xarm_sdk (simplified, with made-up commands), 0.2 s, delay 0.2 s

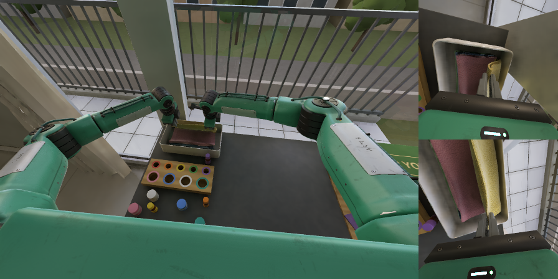R 679 45 122, 24 -1 -97, 97 -5 24, 4. L 687 242 119, 23 -3 -97, 97 -5 23, 6. Base. Head 5 52. Camera 131 8 722, 61 5 -79, 9 -100 0
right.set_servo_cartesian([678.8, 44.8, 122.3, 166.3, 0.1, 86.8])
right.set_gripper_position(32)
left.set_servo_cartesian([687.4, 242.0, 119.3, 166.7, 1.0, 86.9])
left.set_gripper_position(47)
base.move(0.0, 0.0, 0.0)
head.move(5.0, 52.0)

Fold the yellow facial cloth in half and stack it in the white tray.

right.set_servo_cartesian([660.4, 45.2, 104.1, 163.8, 0.2, 86.8])
right.set_gripper_position(16)
left.set_servo_cartesian([669.7, 242.8, 101.1, 164.4, 0.8, 86.9])
left.set_gripper_position(58)
